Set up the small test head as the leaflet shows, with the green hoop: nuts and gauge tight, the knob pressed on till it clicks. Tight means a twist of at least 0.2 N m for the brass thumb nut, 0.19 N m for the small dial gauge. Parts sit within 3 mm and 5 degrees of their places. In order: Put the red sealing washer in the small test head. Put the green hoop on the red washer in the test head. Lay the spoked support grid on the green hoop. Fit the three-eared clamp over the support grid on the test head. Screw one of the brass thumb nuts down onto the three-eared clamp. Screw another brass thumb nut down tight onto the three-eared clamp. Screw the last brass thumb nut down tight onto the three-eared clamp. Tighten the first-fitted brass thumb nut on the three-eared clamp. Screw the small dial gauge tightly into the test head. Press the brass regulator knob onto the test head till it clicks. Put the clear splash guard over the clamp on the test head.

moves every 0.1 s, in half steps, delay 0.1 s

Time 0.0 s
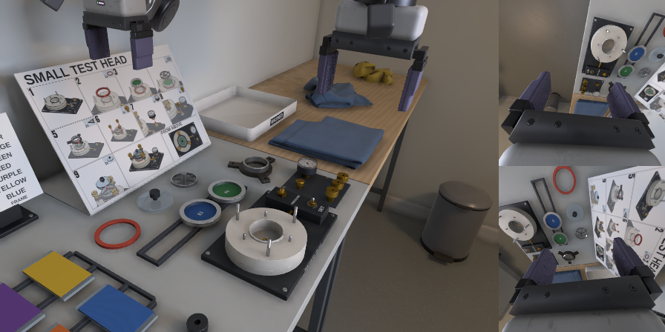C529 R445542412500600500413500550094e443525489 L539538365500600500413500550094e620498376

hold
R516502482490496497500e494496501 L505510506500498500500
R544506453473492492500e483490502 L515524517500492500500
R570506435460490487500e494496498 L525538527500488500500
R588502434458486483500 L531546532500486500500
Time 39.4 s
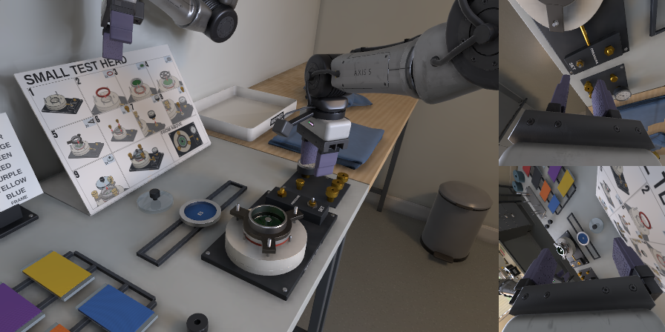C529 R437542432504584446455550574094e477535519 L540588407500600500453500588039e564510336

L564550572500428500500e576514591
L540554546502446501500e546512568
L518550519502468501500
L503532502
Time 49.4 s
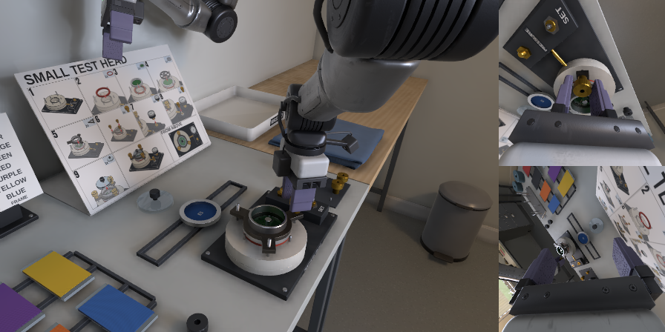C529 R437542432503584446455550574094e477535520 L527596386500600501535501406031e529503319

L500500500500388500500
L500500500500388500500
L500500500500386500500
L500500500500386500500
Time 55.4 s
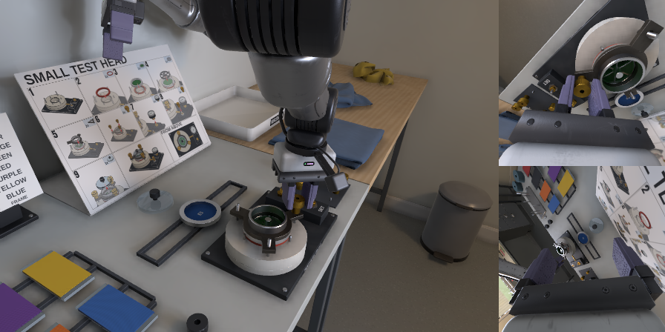C529 R437542432503584446455550574094e477535519 L527596387500600500402500482026e506504322

hold
L500500500500492500500
L500500500500454500500
L500500500500414500500
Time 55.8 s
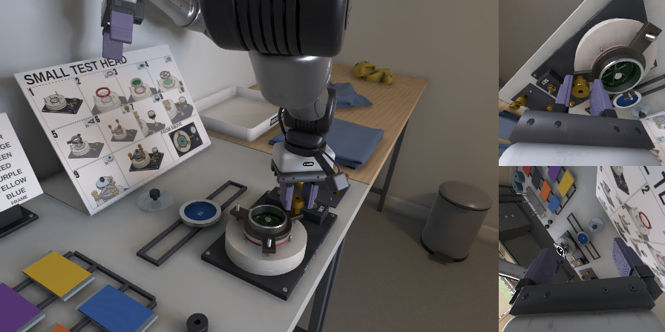C529 R437542432503584446455550574094e477535519 L527596386500600500403500477031e506504322

L500500500500392500500
L500500500500388500500
L500500500500386500500
L500500500502386501500
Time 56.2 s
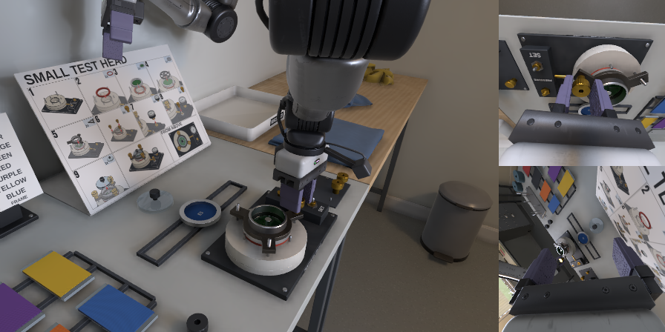C529 R437542432504584446455550574094e477535520 L527596386500600500447500415030e516503320

L500500500502388501500
L501500498500388500500
L501500498500386500500
L500500500500386500500
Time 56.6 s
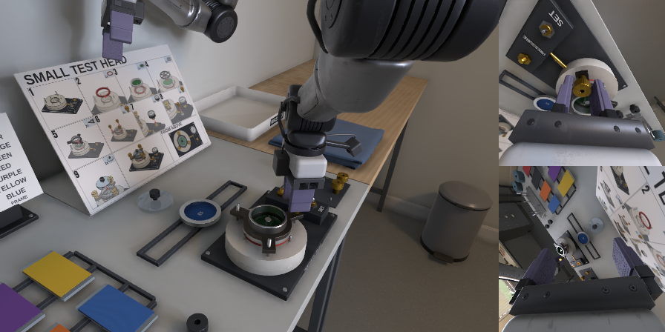C529 R437542432504584446455550574094e477535520 L527596386500600500526500403030e526503319

L500500500500388500500
L500500500500388500500
L501500498500388500500
L500500500500386500500
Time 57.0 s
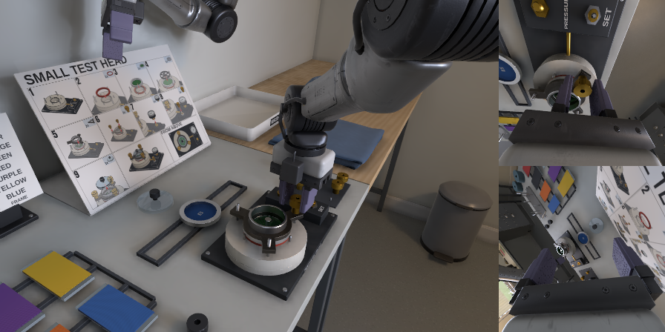C529 R437542432503584446455550574094e477535520 L527596386500600500588500453030e535503319

L500500500500386500500e531502509
L502500501500386500500
L500500500500386500500
L502500501500388500500
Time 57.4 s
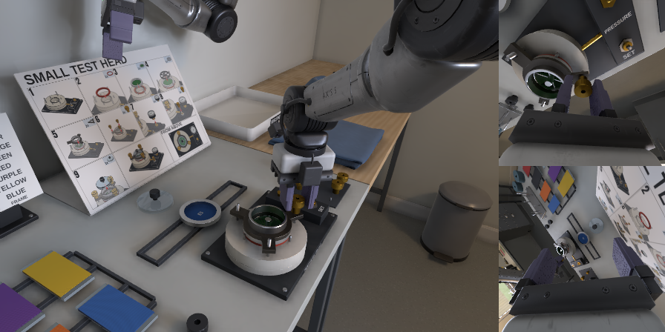C529 R437542432503584446455550574094e477535519 L527596386500600500594500533030e542503321

L500500500500388500500
L500500500500388500500
L500500500500388500500
L502500501500386500500
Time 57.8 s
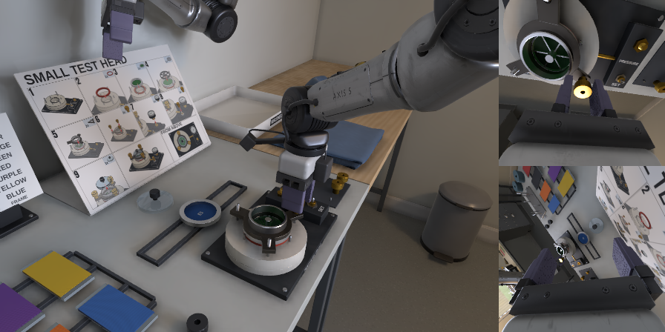C529 R437542432504584446455550574094e478535520 L527596386500600500550500587030e552503324

L500500503500386500500
L502500501500388500500e552502530
L500500500500388500500
L499500502500388500500
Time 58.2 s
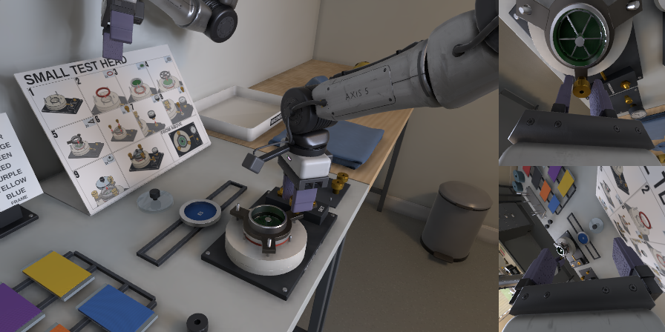C529 R437542432504584446455550574094e478535520 L527596386500600500470500595030e563503329

L499500502500386500500
L499500502499386502500e566506561
L500500500499388502500
L500500500500396500484
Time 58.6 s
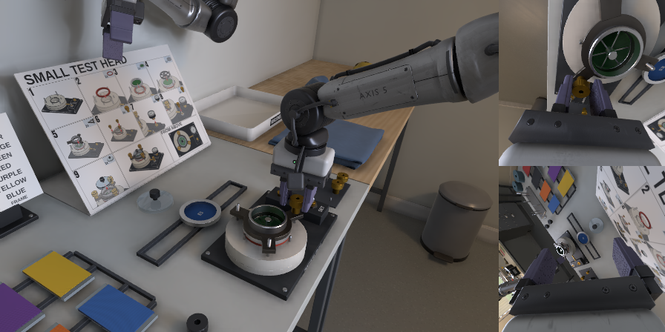C529 R437542432504584446455550574094e478535520 L527596386500600500406500533030e577504340

L502500501500434500500
L500500500500474500500
hold
hold
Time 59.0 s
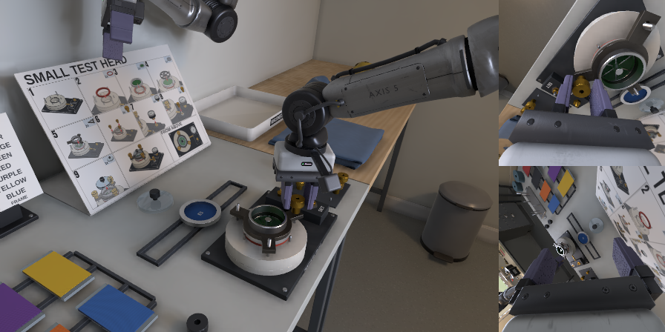C529 R437542432503584446455550574094e478535520 L527596386500600500400500493030e586505351

hold
hold
hold
L497500500500546500500
L497500500500592500500e439496425
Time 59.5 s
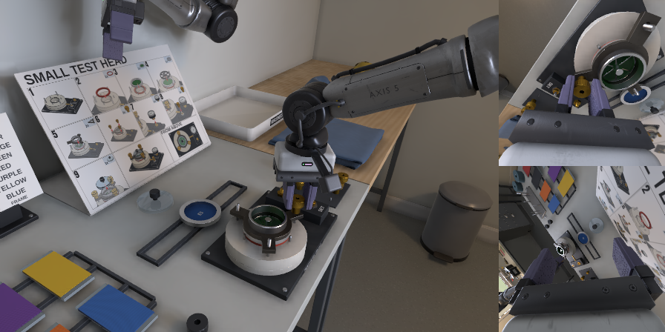C529 R437542432504584446455550574094e477535519 L527596386500600500400500496025e586505351

L497500500500614500500
L497500500500616500500
L497500500500614500500
L498500499500614500500e429496448
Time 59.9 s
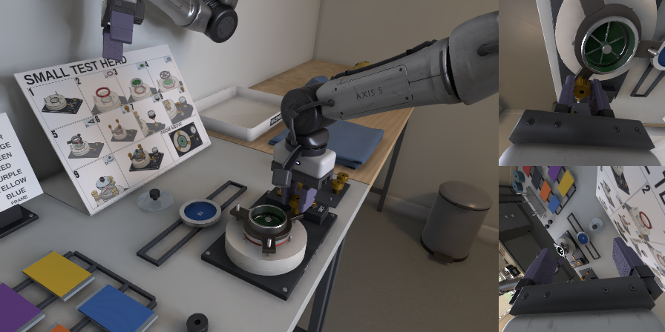C529 R437542432503584446455550574094e478535520 L527596386500600500428500569025e573504337

L498500499500614500500
L498500499500616500500
L498500499500616500500
L498500499500614500500
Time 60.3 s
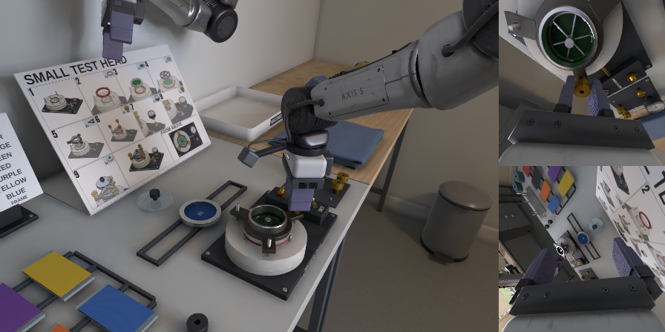C529 R437542432503584446455550574094e478535520 L527596386500600500501500600025e560503327

L498500499500614500500
L498500499500614500500
L498500499500614500500
L498500499500614500500e449498484
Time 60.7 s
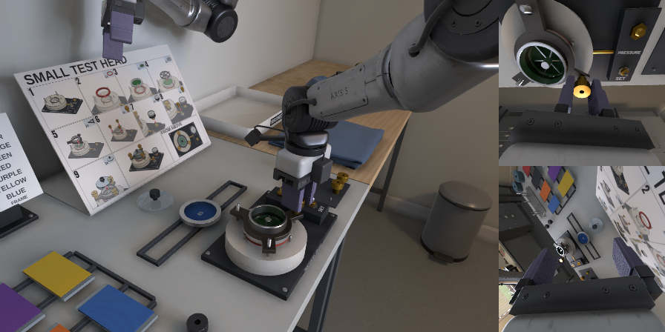C529 R437542432503584446455550574094e478535520 L527596386500600500574500567025e550503323

L497500498500614500500
L497500498500614500500
L497500498500614500500
L497500498500614500500
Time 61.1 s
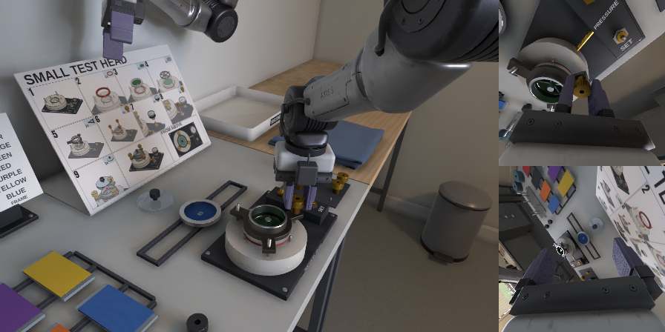C529 R437542432503584446455550574094e478535520 L527596386500600500600500492025e540503321

L497500498500614500500
L497500498500614500500
L497500498500616500500
L496500499500616500500
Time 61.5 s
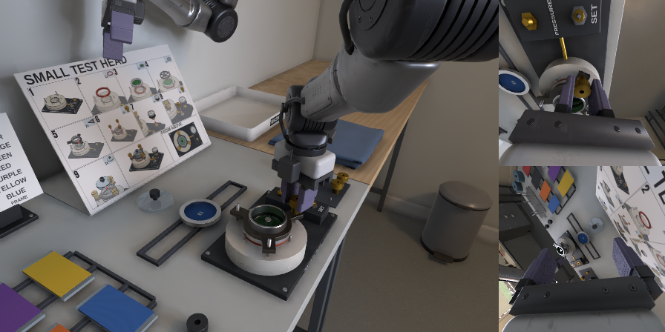C529 R437542432503584446455550574094e478535520 L527596386500600500570500428025e532503319

L496500499500614500500
L496500499500614500500e450502499
L496500499500614500500
L497500500500614500500
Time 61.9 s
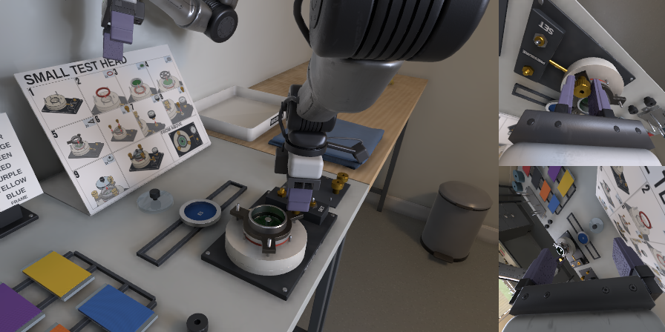C529 R437542432503584446455550574094e478535520 L527596386500600500484500401025e524503319

L497500500500612500500
L497500500500614500500
L497500500500614500500
L497500500500606500510
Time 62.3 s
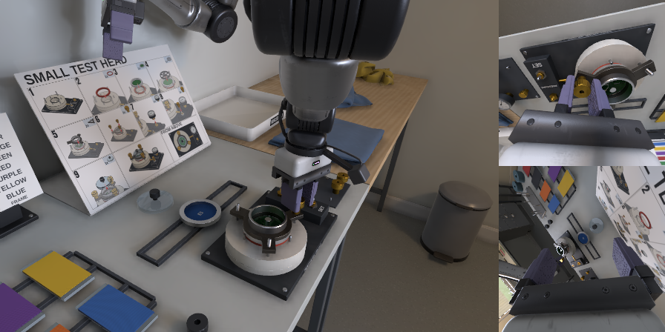C529 R437542432503584446455550574094e477535519 L527596386500600500417500444025e514504320

L497500500500568500506
L497500500500528500500
hold
hold
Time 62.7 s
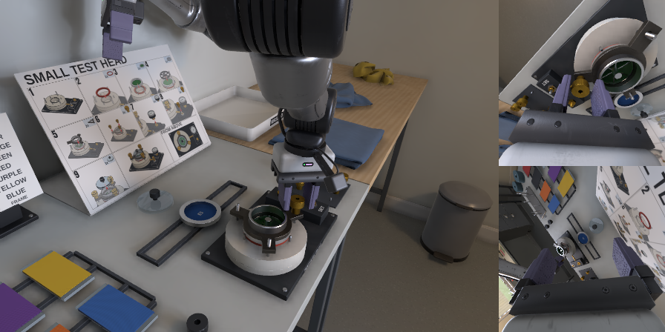C529 R437542432503584446455550574094e477535519 L527596386500600500402500482034e506504322

hold
L500500500500492500500
L500500500500454500500
L500500500500412500500
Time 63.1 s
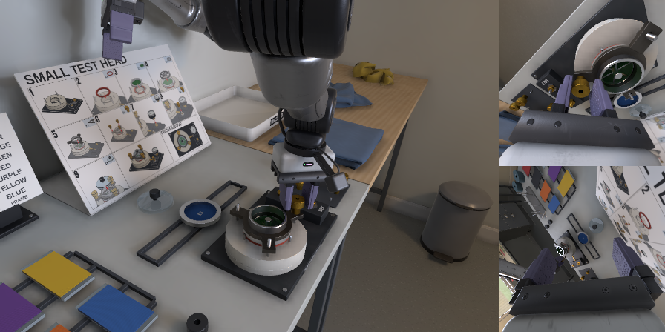C529 R437542432503584446455550574094e477535519 L527596386500600500403500477031e506504322

L501500498500390500500
L500500500502386501500
L500500500502388501500
L501500498500388500500e541498496
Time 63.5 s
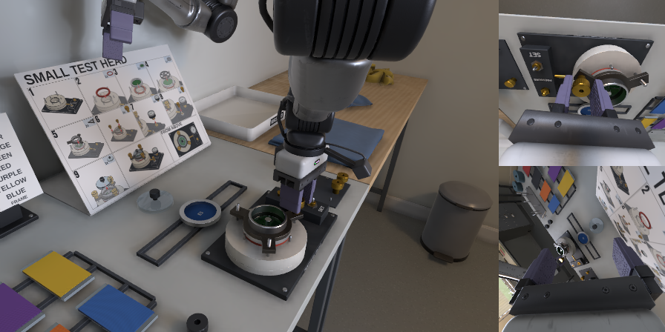C529 R437542432504584446455550574094e477535519 L527596386500600500447500415031e517503320

L501500498500388500500
L498500499500386500500
L500500500500386500500
L500500500500386500500
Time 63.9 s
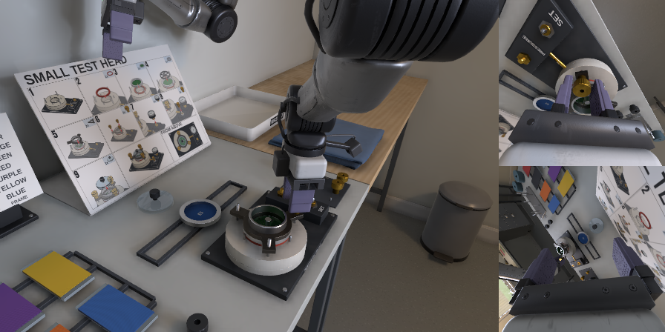C529 R437542432504584446455550574094e477535520 L527596386500600500526500403031e526503319

L500500500500388500500
L500500500500388500500
L500500500500388500500
L502500501500386500500
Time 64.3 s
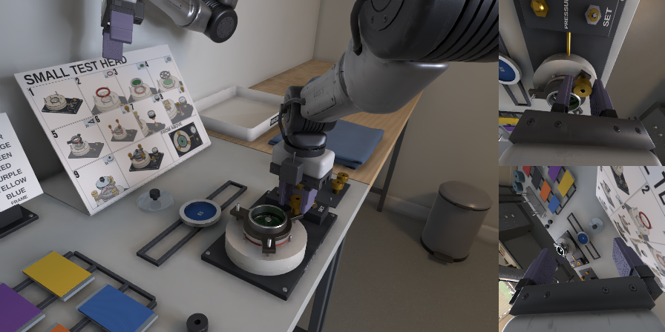C529 R437542432504584446455550574094e477535519 L527596386500600500583500444031e535503320

L502500501500386500500
L500500500500388500500e534500508
L500500500500388500500
L500500500499386502500
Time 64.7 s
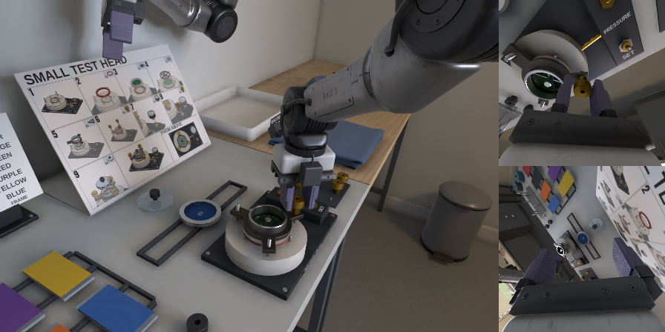C529 R437542432503584446455550574094e477535519 L527596386500600500595500533031e543503321

L503500500500386500500
L502500501500388500500
L500500500500388500500
L499500502500388500500e547502521
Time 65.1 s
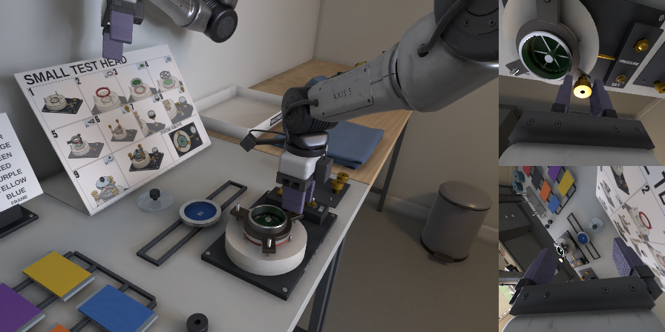C529 R437542432503584446455550574094e478535520 L527596386500600500541500591031e552503324

L500500500500386500500
L500500500500386500500
L502500501500388500500
L500500503500388500500e560504544
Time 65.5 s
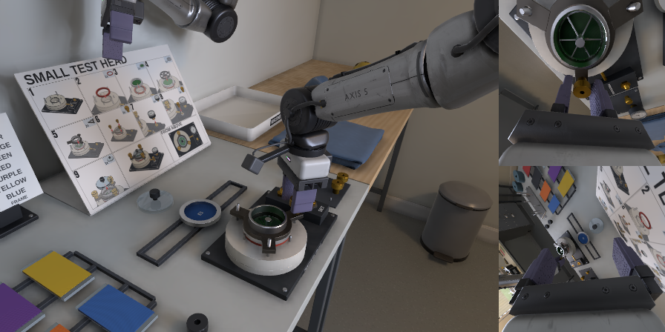C529 R437542432504584446455550574094e478535520 L527596386500600500460500592031e563503329

L499500502499388502500
L497500500499388502500
L500500500500388500500e569506571
L500500500500394500484
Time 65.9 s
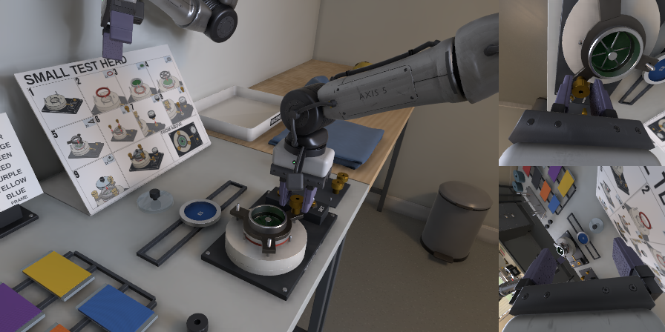C529 R437542432504584446455550574094e478535520 L527596386500600500406500534031e577504340

L500500500500432500500
hold
hold
hold
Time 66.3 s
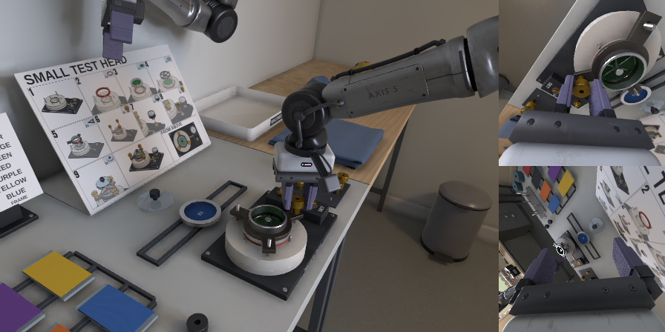C529 R437542432504584446455550574094e477535520 L527596386500600500400500493028e586505351

hold
hold
hold
L497500500499546502500e469498458
L497500500499592502500
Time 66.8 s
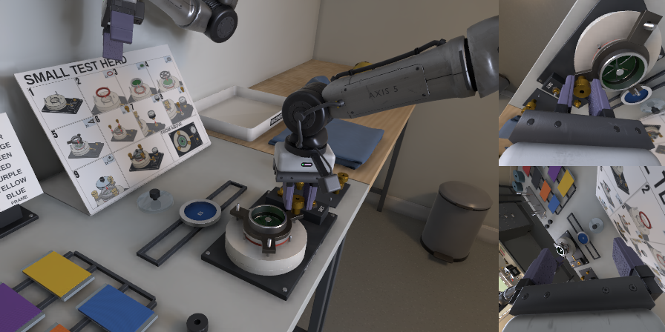C529 R437542432504584446455550574094e477535519 L527596386500600500400500497026e586505351

L497500500500612500500
L498500499500614500500
L498500499500614500500e426494438
L498500499500614500500
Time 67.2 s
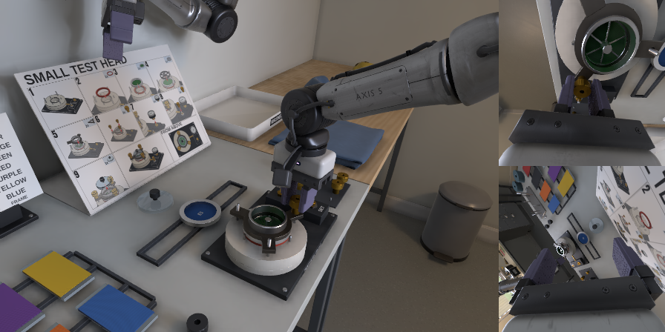C529 R437542432503584446455550574094e477535519 L527596386500600500428500569026e573504337

L498500499500614500500
L498500499500616500500
L498500499500616500500
L498500499500614500500
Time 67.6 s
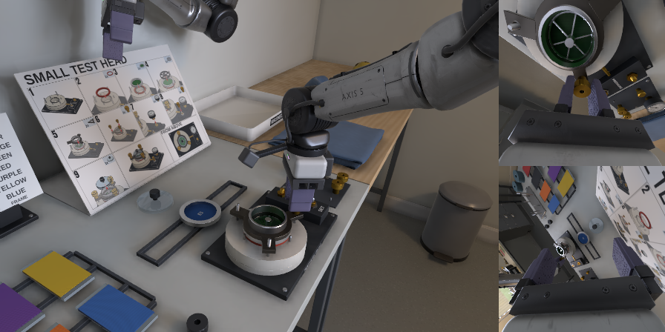C529 R437542432503584446455550574094e478535520 L527596386500600500501500600026e560503328

L498500499500614500500
L498500499500614500500
L498500499500616500500
L498500499500616500500e448500485
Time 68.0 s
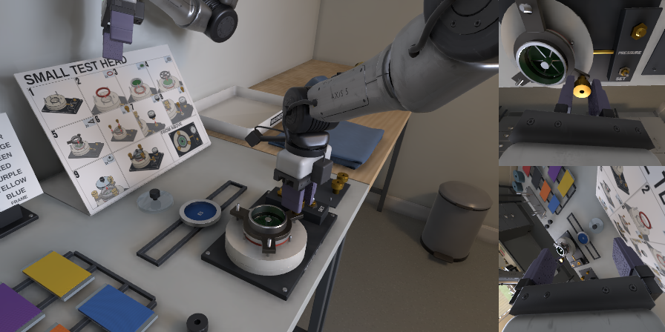C529 R437542432503584446455550574094e478535520 L527596386500600500567500575026e550503323

L498500499500614500500
L497500498500614500500
L498500499500614500500
L498500499500614500500
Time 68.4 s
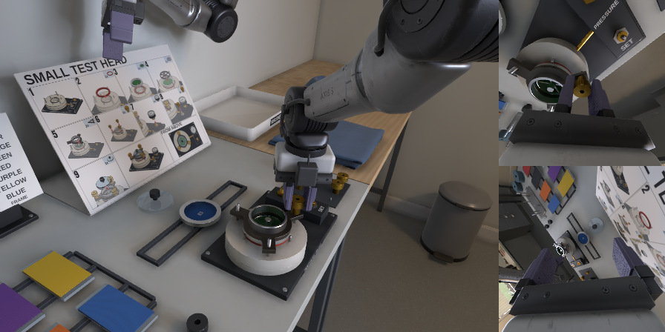C529 R437542432503584446455550574094e478535520 L527596386500600500600500491026e540503321

L498500499500614500500
L497500500500614500500
L497500500500614500500
L497500500500614500500
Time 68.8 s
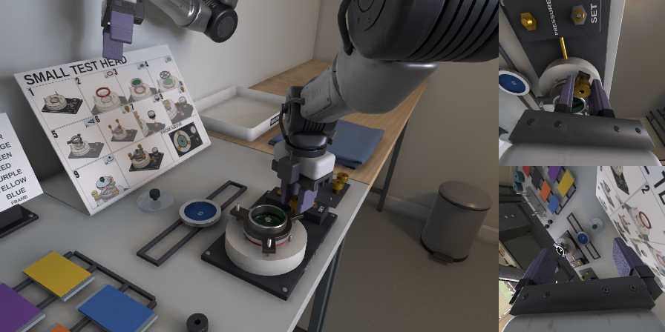C529 R437542432503584446455550574094e478535520 L527596386500600500569500428026e532503319

L497500500500612500500e453502499
L497500500500614500500
L497500500500614500500
L497500500500614500500
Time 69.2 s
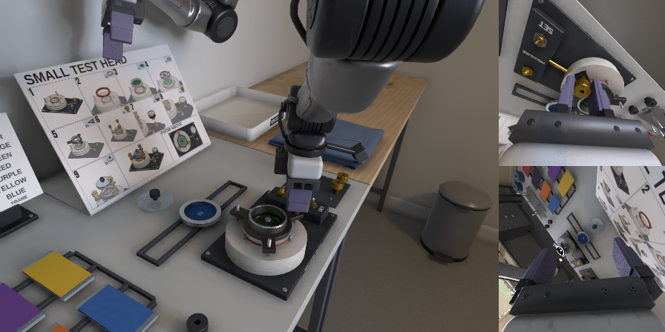C529 R437542432503584446455550574094e477535519 L527596386500600500494500400026e523503319

L497500500500614500500
L498500499500614500500
L498500499500614500500e440502512
L498500499500606500500
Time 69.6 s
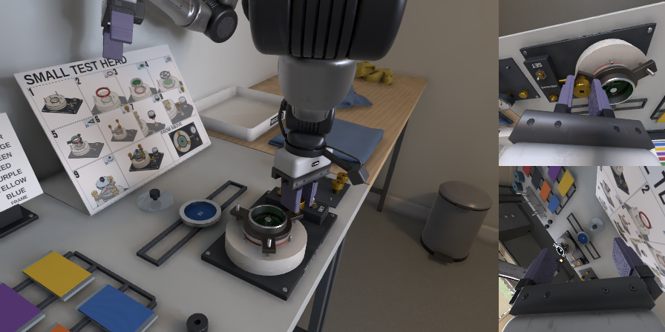C529 R437542432503584446455550574094e477535519 L527596386500600500423500436026e513504320

L498500499500568500500
hold
L498500499500504500500
hold
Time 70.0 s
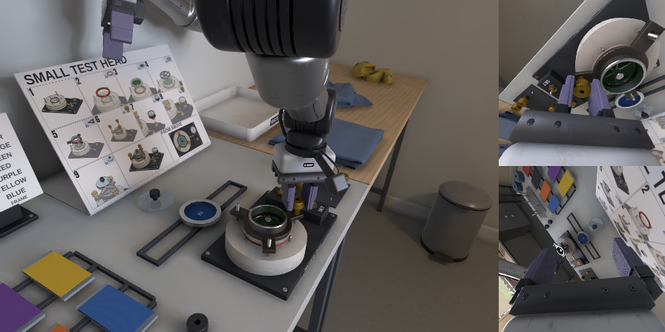C529 R437542432503584446455550574094e477535519 L527596386500600500402500482026e505504322

L498500499500500500510
L498500499500498500508
hold
hold
hold
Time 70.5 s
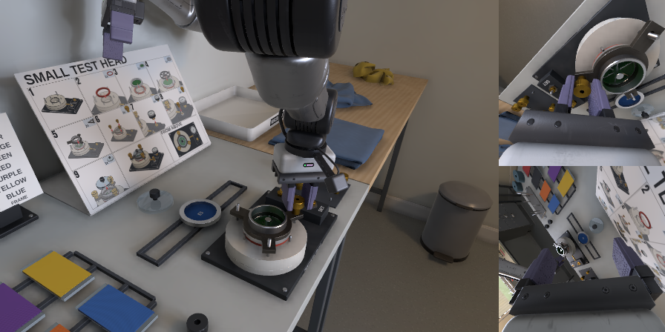C529 R437542432503584446455550574094e477535519 L527596386500600500402500482028e505504322

hold
hold
hold
L499490502500474500500
L500478503500444500505
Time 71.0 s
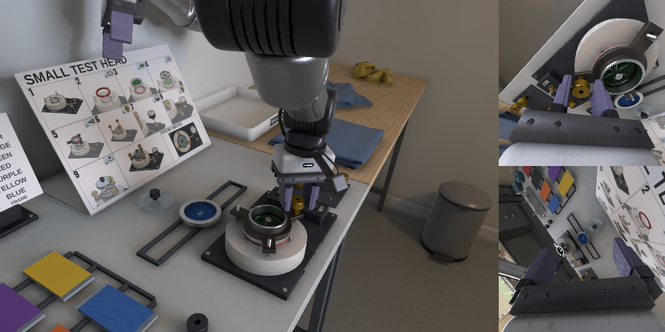C529 R437542432503584446455550574094e477535519 L527596386500600500402500482034e505504322

L505466504500416500500
L507462508500400500500
L512468517500392500500
L519476527500388500500
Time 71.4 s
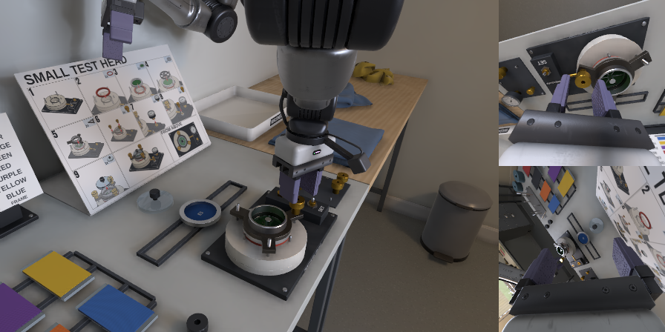C529 R437542432503584446455550574094e477535519 L528590387500600500426500433039e514501319

L524484534499388502500
L525490537499390502500
L526494538500390500500
L526496538502388501500
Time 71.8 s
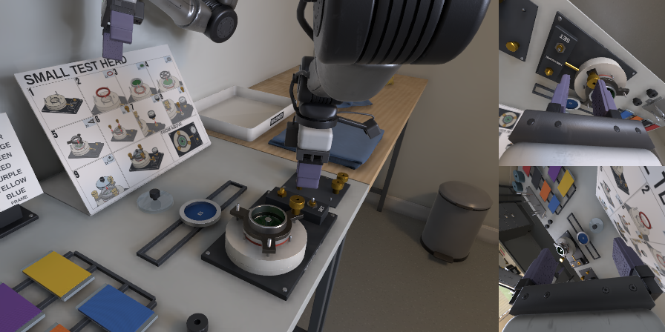C529 R437542432504584446455550574094e477535519 L532586394500600500497500400039e526505320

L528496536500388500500e553522523
L526498538500388500500e552522527
L525500537500388500500
L528502536500388500500
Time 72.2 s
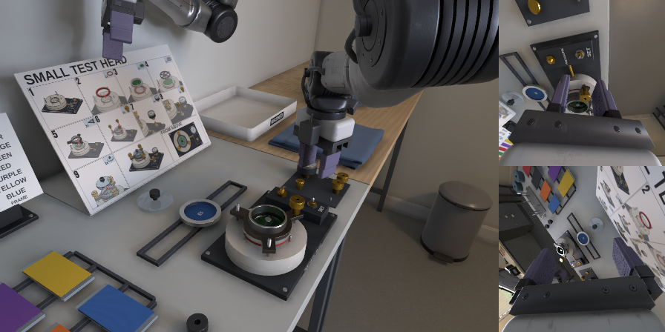C529 R437542432504584446455550574094e478535519 L538585402500600500570500429039e537510325

L528502536500390500500
L526504538499390502500
L526504538500388500500
L528506536500388500500e570506541
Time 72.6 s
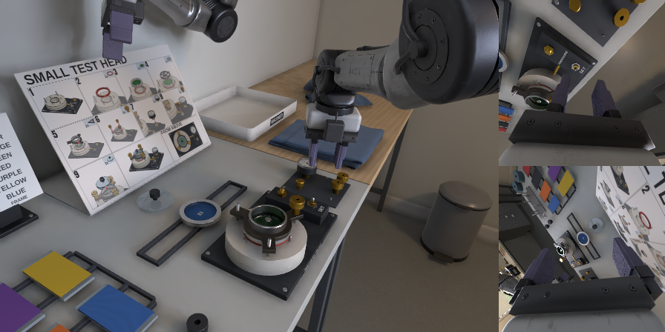C529 R437542432504584446455550574094e478535520 L543586409500600500600500502039e551513333

L526508535500388500500e570504544
L525508537500388500500e575500550
L526510538500390500500e579494555
L526510538499390502500e578490560
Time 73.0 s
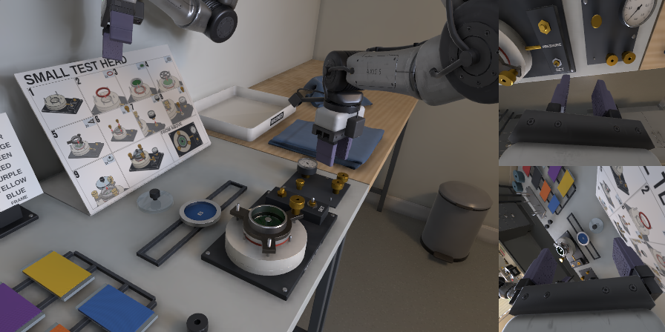C529 R437542432504584446455550574094e477535520 L549588417500600500567500574039e567514342

L526514535499390502500
L524516534502388501500
L523520533502388501500
L521524531500390500500e567476580
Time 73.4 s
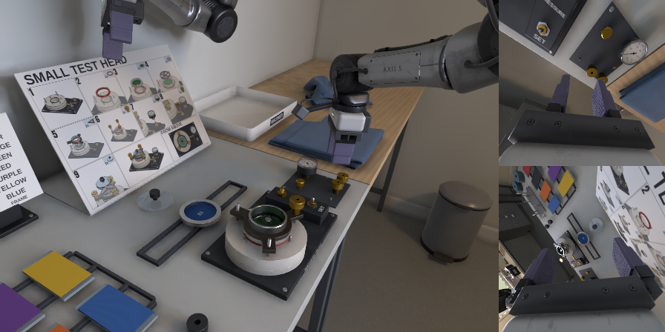C529 R437542432504584446455550574094e477535519 L554590425500600500493500600039e583511356

L519530527500390500500e558478582
L514534521500396500500e549480581
L509536512500426500500e528490562
L502534504500460500500
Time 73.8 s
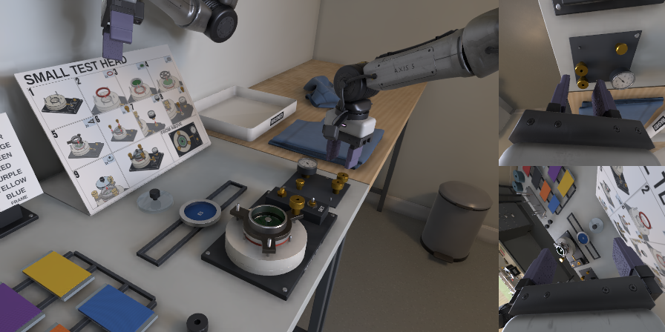C529 R437542432504584446455550574094e477535519 L558597430500600500424500565039e596506373

L498522499500484500500
hold
hold
hold
